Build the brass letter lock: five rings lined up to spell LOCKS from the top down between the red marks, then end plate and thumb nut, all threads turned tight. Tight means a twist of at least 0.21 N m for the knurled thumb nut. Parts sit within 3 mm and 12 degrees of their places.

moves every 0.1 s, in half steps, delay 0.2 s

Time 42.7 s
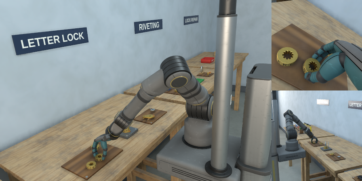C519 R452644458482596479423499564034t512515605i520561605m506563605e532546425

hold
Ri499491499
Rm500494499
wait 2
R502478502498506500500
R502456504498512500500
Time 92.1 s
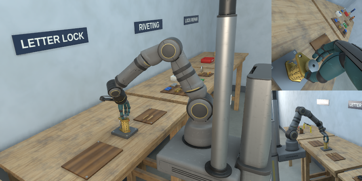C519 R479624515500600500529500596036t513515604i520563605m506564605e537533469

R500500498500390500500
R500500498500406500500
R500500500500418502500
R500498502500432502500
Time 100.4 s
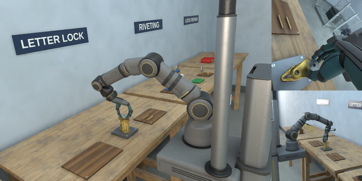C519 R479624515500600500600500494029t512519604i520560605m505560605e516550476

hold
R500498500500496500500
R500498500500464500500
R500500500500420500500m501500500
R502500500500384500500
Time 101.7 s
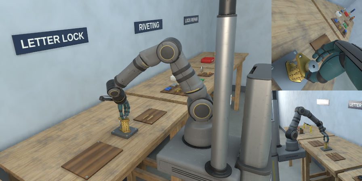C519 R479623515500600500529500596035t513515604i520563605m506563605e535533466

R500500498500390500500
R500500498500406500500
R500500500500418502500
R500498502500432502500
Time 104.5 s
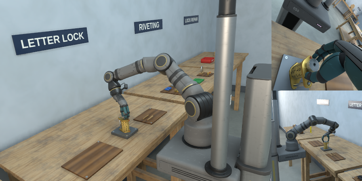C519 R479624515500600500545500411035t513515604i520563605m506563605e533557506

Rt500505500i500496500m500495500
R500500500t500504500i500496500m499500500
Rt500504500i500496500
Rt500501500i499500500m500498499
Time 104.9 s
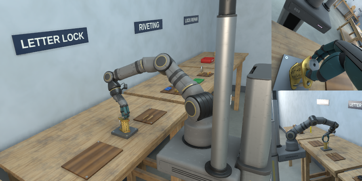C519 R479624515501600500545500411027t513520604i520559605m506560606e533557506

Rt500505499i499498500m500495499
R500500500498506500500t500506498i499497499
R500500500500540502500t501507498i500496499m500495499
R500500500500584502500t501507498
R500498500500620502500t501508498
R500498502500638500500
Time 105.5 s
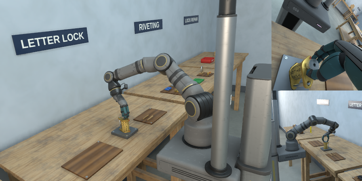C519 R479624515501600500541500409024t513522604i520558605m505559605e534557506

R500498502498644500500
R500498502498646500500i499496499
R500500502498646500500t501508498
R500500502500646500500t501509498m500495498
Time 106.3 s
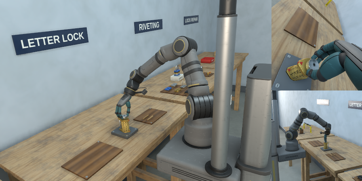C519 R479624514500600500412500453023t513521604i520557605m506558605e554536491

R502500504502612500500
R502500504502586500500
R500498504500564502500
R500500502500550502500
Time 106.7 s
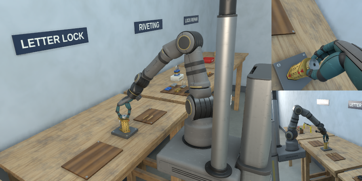C519 R479624514501600500403501525023t513522604i520557605m506558605e555529474

R500500502500544502500
R500500502500544502500
R500498502500544500500
R500500502500554500500
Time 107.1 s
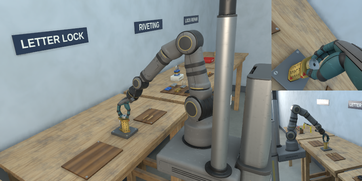C519 R479624514500600500416500554023t513522604i520557605m506558605e553528469

R500498504500566500500
R500498506502576500500e475504490
R500498506502586500500
R500498504502604500500
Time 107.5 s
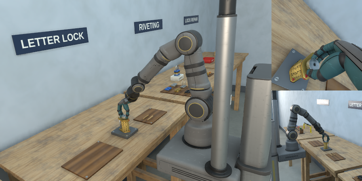C519 R479624514500600499434501575023t513522604i520558605m506558605e552528466

R500498504502624500500
R500500504502638500500
R500500502502644500500
R500500500500644500500
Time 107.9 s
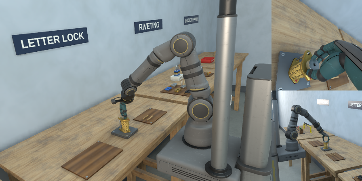C519 R479624515500600499482501598023t513522604i520557605m506558605e545530466

R500500500500646500500
R500500500500644498500
R500500500500646498500
R502500500498644500500t503512498i499495499
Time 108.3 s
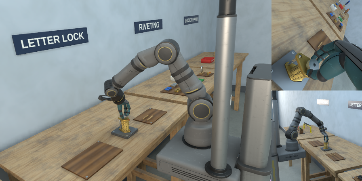C519 R479624515499600500558500581023t512522604i520557605m506558605e529537468

R502500500498632500500
R502500502498592500500
hold
R502500502
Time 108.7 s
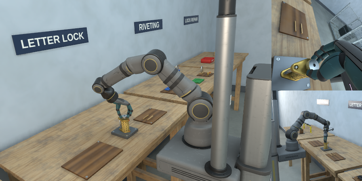C519 R479624515500600501599500516023t512521605i520557605m506558605e518547474

hold
hold
Rt503511497m499495499
Rt501505499i500498500m500498500
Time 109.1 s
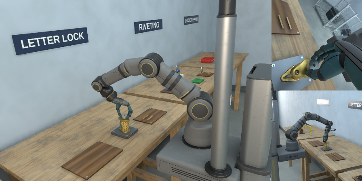C519 R479624515500600500600500494023t512521605i520557605m506558605e516550476

Rt500499500i500501500m501500500
Rt500499500i500501500m501501500
Rt500499500i500502500m500502500
Rt500498500i500503500m500503500
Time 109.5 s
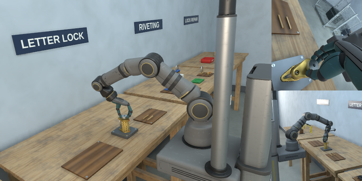C519 R479624515500600500600500494025t512520605i520557605m506558606e516550476

Rt500496500i500504500m500504500
Rt500495500i500504500m500504500
Ri500503500
Rt500498500
hold
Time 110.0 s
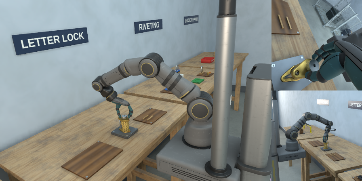C519 R479624515500600500600500494034t512515605i520562605m506563606e516550476

R500498500500468500500t501500500
R500498502500424500500
R500498500500386500500
R502498500500366500500
R502498500500358500500
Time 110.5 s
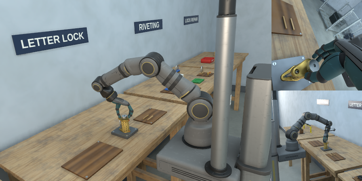C519 R479624515500600500600500509036t513514605i520563605m506564606e517549474

R500500500500354500500
R500500500500354500500
R500500500500356500500
R500500498500356500500
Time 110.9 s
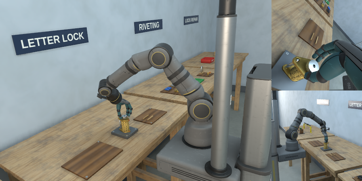C519 R479624515500600500566500575036t513514605i520563605m506564606e527538468

R500500498500356500500
R502500498500368500500
R502500498500388500500
R500500498500404500500
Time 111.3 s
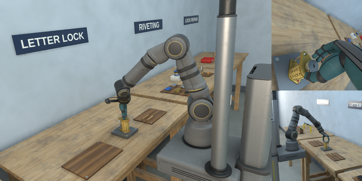C519 R479624515500600500492500600036t513514605i520563605m506564606e542531465

R500498500498418502500
R498498502500432502500
R498498504500444502500
R498498506502452502500
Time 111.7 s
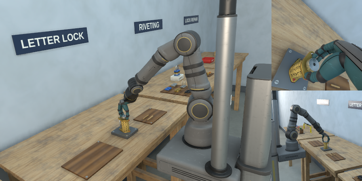C519 R479624514501600499438501578036t513514605i520563605m506564606e551528466

R500498504502456500500
R500498504502456500500e512500527
R500498502500456500500
R500500502500446500500
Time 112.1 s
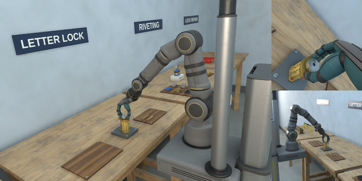C519 R479624515500600499418500557036t513514605i520563605m506564606e553528467

R498498502500426502500
R496496502500406502500
R496496502500386504500
R496496502498370504500
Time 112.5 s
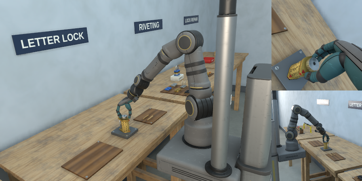C519 R480624515501600500405501532036t513514605i520563605m506564606e554529473

R500498502498360502500
R502500504500356500500
R504502504500356500500
R504502502500356500500
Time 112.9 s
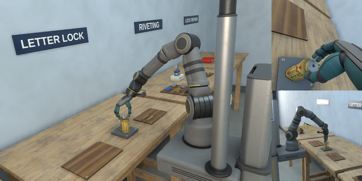C519 R478624514500600500406500466036t513514605i520563605m506564606e555534488

R504502502500356500500
R502502502500356498500
R502500502500356498500
R502500502500360498500
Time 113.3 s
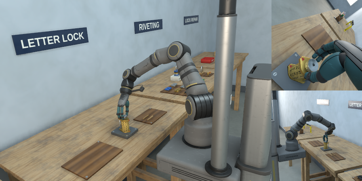C519 R479624515499600500460500408036t513514605i520563605m506564606e547545503

R500498500500394498500
R500498498500436498500
hold
Rt500503500i500498500m499497500
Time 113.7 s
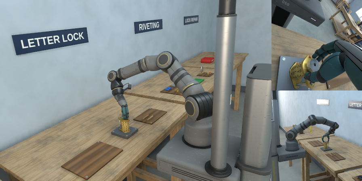C519 R479624515500600500534500406036t513514605i520563605m506564606e535556507

Rt500506500i500495500m499494500
hold
Rt500506500i500495500m500494500
Rt500505500i500495500m500494500
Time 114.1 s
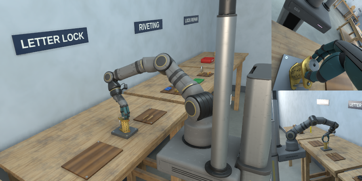C519 R479624515500600500545500411032t513517605i520561605m505561606e533557506

R500500502t499500500i500495500m500499499
R500500502t500504499i499498500m500497499
Rt500509498i499497499m500495498
R500500502500504500500t501514496i499495498m500493497
R500500502500536500500t501509498i499496499m500494498
R500500500500580500500i499496499
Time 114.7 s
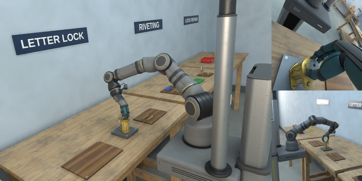C519 R479624515500600500545500411024t513521605i520557606m505558606e533557506

R500498500500618502500
R500498502500636502500t501509498i499495499
R500498502500644500500t500508498
R500500502498644500500
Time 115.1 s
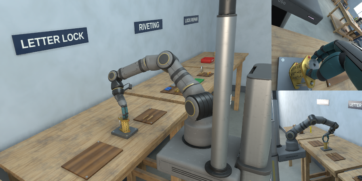C519 R479624515500600500514500401023t513522605i520557605m505558606e538553506

R500500502498646500500t500509498
R500500502500646502500t500509498i499496499
R500500504500646500500t500510498
R500500504500644500500t501512497i499495499
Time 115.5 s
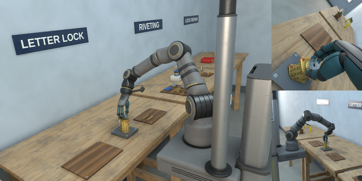C519 R479624514500600500439500421023t513521605i520557605m505557605e550542499

R502500504500636500500t501513497m500494498
R502500504502626500500
R502502504502612500500
R502500504502588500500t501512497
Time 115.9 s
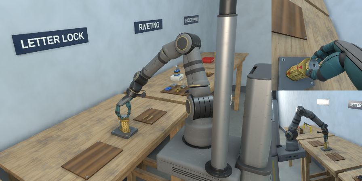C519 R479624514500600499401500489023t513521605i520556605m505557605e555532483

R502500504500566502500
R500500504500550502500i499494498
R500500502500544500500
R500500502500542500500
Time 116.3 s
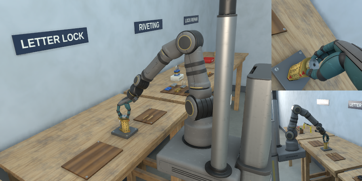C519 R479624515501600500409501542023t513522605i520557606m505557606e554528471

R500500502500544500500t500511497
R502500502500550500500t500509498i499495499m500495498
R502500504500560500500t500510498m500494498
R500498504502572500500i499494499m500493498
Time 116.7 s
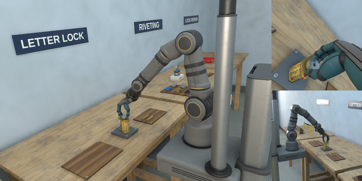C519 R479624514500600500421501562023t513522604i520557605m505557606e552528467

R500498506502580500500t501511497e469506490
R500498506502598500500
R500498504502616500500
R500500502502634500500t501511497m499494498
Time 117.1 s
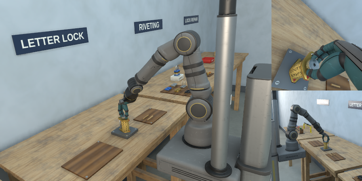C519 R479624514500600499448501585023t513522605i520557605m506558605e550528466

R500500502502642500500t501509498i499497499m499496499
R502500500502644500500t501511498i499496499m500495499
R502500500500644500500t502512497m500495498
R502500500500644500500t502513497i499495499m500494498
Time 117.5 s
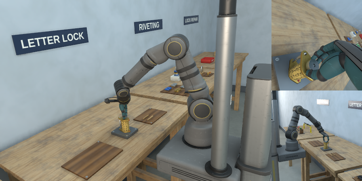C519 R479624515500600500514500599023t513521604i520556605m505557605e538532465

R500500500500646500500
R500500500498646500500
R500500500498642500500
R502500502498608500500
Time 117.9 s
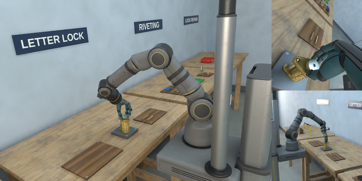C519 R479624515499600501581500559023t513521605i520556605m505557606e523541468

R500500502498564500500
Rt502512497m500495498
Rt502509498i500497499m500496499
hold
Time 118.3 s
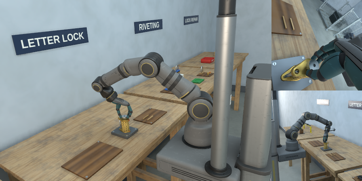C519 R479624515500600501600500498023t513521605i520556605m505557606e515550474

hold
Rt501505499i499498499m500497499
Rt500501500i500499500m500499500
Rt500499500i500501500m500501500
Rt500498500i500501500m500501500
Rt500498500i500502500m500502500
Rt500497500i500503500m500503500
Rt500496500i500506500m500506499
Rm500504499
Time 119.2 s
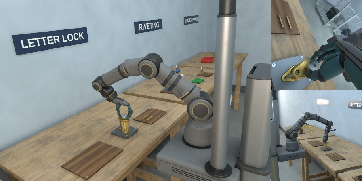C519 R479624515500600500600500495027t512519605i520558605m505559606e515550475

hold
Ri500501500
R502498500500484500500
R502498500500442500500
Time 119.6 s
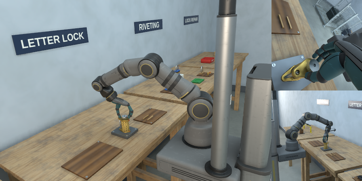C519 R479624515500600500600500495036t512515605i520564605m505564605e515550475

R502500500500400500500
R502500500500372500500
R500498500500360500500
R500498500500356500500
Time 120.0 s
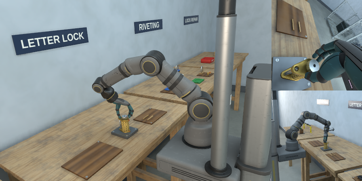C519 R479624515500600500596500527036t512515605i520564605m505564605e517547472

R500498500500356500500
R500498500500356500500
R500500500500356500500
R500500498500354500500
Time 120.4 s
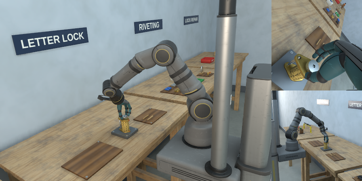C519 R479624515500600500548500588036t512515605i520564605m505564605e529537466

R500500498500362500500
R500500498500380500500
R500500498500398502500
R500500500500412502500
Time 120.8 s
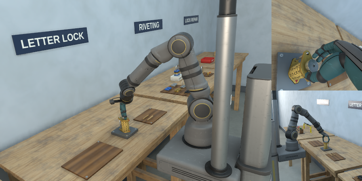C519 R479624515500600500471501596036t512515605i520564605m505564605e544530465

R500500500500426502500
R500498502502440502500
R500498504502450500500
R500498506502456500500
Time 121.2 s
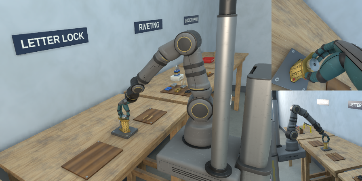C519 R479624514500600499430501571036t512515605i520564605m505564605e551528466

R500500504500458500500
R500500502500458500500e512502529
R498498502500454502500
R498498502500436502500
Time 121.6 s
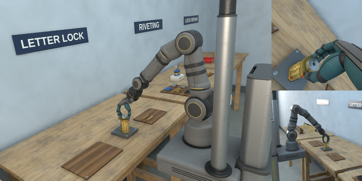C519 R479624515501600500415501552036t512515605i520564605m505564605e553528468

R496496502500416502500
R496496502500396502500
R498496502500378502500
R500498502500364502500
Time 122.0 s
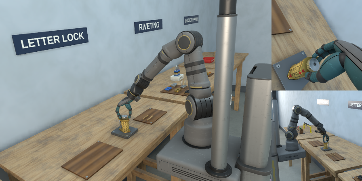C519 R479624514501600500402501519036t512515605i520564605m505564605e554529474

R502500504500358502500
R502500504498356500500
R504502504498356500500
R504502502500356498500
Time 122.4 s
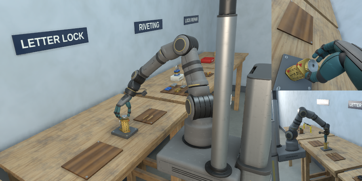C519 R478624514500600500415500448036t512515605i520564605m505564605e554535490

R504502502500356500500
R502500502500356500500
R500500500500356498500
R500500500500374498500
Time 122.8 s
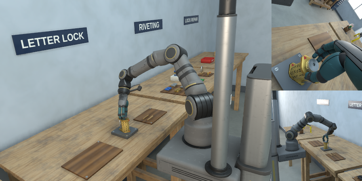C519 R479624515499600500479500402036t512515605i520564605m505564605e546547503

R500498500500414498500
hold
hold
Rt500505500i500495500m501496500
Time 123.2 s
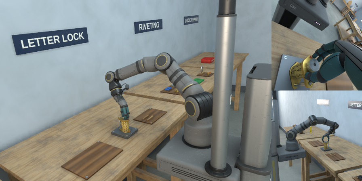C519 R479624515500600500542500409036t512515605i520564605m505564605e534556506

Rt500506500m501495500
Ri500495500m500495500
Rt500505500i500495500m500495500
R500500500t500505500i500495500m499500500
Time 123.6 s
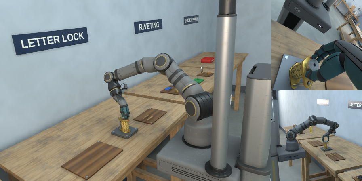C519 R479624515500600500545500411028t512519605i520560605m506560605e533557506

Rt500501500i499499500m500499500
Rt501505498i499498499m500497499
Rt501509498i499496499m500495499
R500500500500516500500
R500500500500556500500i499495499
R500500500500598500500t501508498
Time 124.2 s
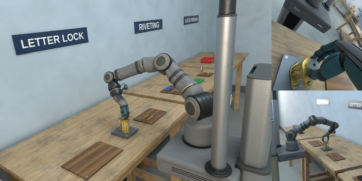C519 R479624515500600500545500411024t513522604i520558605m505559605e533557506

R500500500500628500500
R500500502500640500500
R500498502498642500500
R500500502498642500500
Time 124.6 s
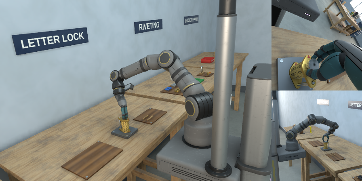C519 R479624515500600500505500400023t513522604i520558605m505558605e540552506

R500500502500644500500
R500500502500644500500
R500500502500644500500t500510498m500496499
R500500504500640500500t500512497i499495499m500495498
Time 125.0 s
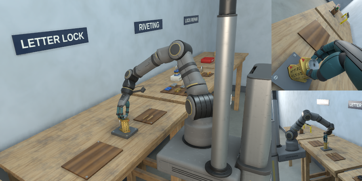C519 R479624514501600500433500426023t513521604i520557605m505558605e551540498

R502500504502632500500t501513497
R502502504502624500500
R502500504502600500500
R502500504502576502500t501510498m500496499
